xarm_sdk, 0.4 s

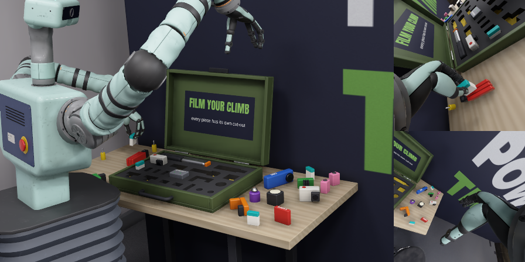R 376 -444 526, 0 0 -100, 100 0 0, 81, tips 13 -10 103, 18 89 104, 3 90 105. L 477 317 113, -2 14 -99, -59 80 13, 8, tips 12 -28 105, 18 -48 106, 3 -50 105. Base. Camera -648 -1624 780, 57 77 -29, 79 -60 -6
right.set_servo_cartesian([376.1, -444.1, 526.2, 179.9, 0.1, 90.0])
right.set_gripper_position(850)
right.move_thumb(12.6, -10.3, 103.3)
right.move_index(17.8, 89.0, 104.3)
right.move_middle(3.4, 89.6, 105.3)
left.set_servo_cartesian([476.8, 316.6, 112.7, 172.5, 3.7, -143.9])
left.set_gripper_position(87)
left.move_thumb(11.7, -27.9, 104.8)
left.move_index(17.6, -47.7, 106.2)
left.move_middle(3.4, -49.7, 105.1)
base.move(0.0, 0.0, 0.0)

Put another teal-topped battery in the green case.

right.set_servo_cartesian([376.6, -444.9, 525.8, 179.9, 0.1, 90.0])
left.set_servo_cartesian([434.3, 232.1, 125.6, 169.0, 4.3, -153.4])
left.set_gripper_position(0)
left.move_thumb(14.4, -45.0, 99.0)
left.move_index(16.7, -35.3, 101.4)
left.move_middle(3.5, -46.0, 103.4)
base.move(-0.1, 0.0, 0.0)
